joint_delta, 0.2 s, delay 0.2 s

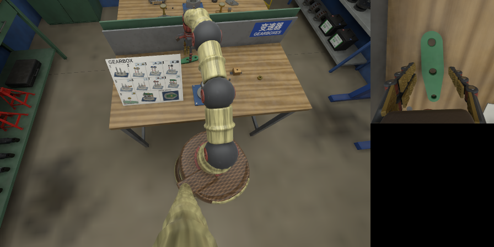R joints 20 54 15 49 0 62 79, 781 -273 44, 0 -1 -100, -99 16 -1, 72. Torso joints 196. Camera 30 161 841, 31 -17 -93, -47 -88 0

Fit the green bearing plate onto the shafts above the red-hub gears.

R500511506499500483501500
